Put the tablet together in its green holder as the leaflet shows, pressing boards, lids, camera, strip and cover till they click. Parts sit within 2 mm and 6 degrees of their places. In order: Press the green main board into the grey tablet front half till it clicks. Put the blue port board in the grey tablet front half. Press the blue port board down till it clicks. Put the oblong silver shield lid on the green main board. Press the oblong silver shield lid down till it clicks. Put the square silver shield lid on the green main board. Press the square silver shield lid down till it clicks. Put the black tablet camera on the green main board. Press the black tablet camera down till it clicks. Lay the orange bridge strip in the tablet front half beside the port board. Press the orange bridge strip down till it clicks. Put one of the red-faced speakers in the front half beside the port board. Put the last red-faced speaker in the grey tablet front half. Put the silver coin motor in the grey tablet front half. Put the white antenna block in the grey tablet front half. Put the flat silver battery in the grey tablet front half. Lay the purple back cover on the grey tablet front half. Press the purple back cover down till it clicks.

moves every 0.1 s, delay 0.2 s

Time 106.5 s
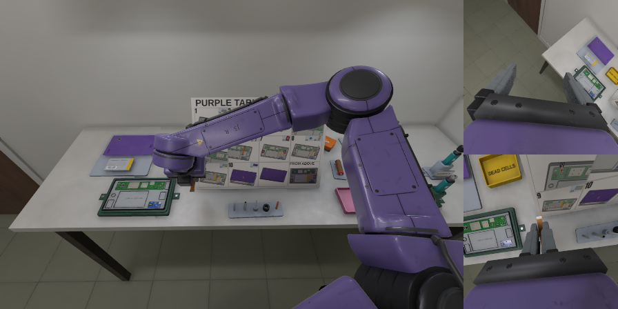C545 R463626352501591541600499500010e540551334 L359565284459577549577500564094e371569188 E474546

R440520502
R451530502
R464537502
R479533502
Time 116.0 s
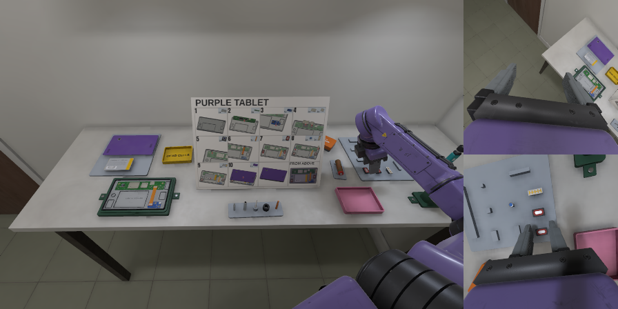C545 R620644377541591500502500400033e614595294 L359565284459577549577500564094e371569188 E474546

hold
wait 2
R500500499
R500500499500500500489
hold
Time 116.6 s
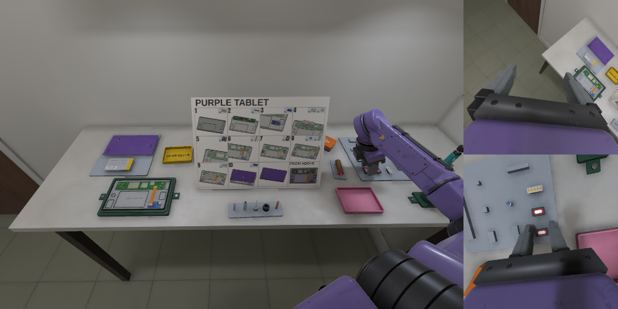C545 R620646377541591501502500400033e614595295 L359565284459577549577500564094e371569188 E474546

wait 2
R500500500500500500496
hold
R499497500500499500500
R497480498500498500500
R493461496500496500500
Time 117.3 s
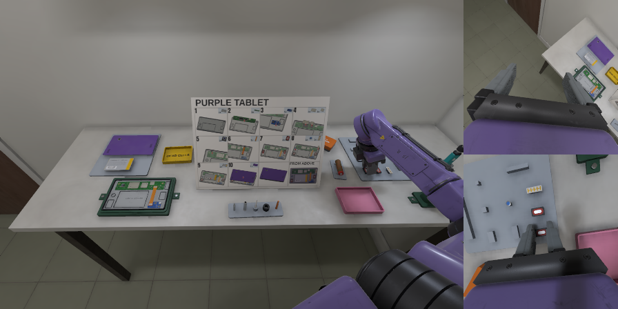C545 R620646377541591501502500400025e614595294 L359565284459577549577500564094e371569188 E474546

R486446492500492500500
R478442488500488500500
R470448485500483500500
R464457483500480500500
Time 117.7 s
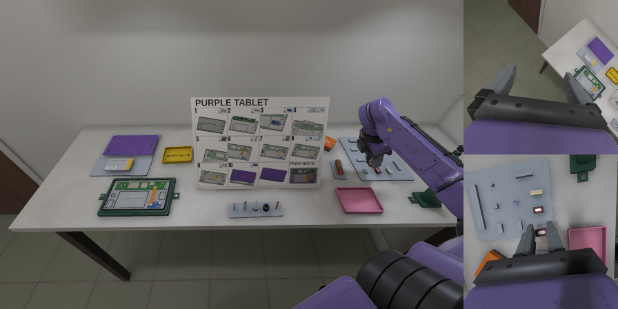C545 R616629375540591505511501401025e616592292 L359565284459577549577500564094e371569188 E474546

R460469482499478500500
R458477481499478500500
R458482482499477500500
R457485482499477500500
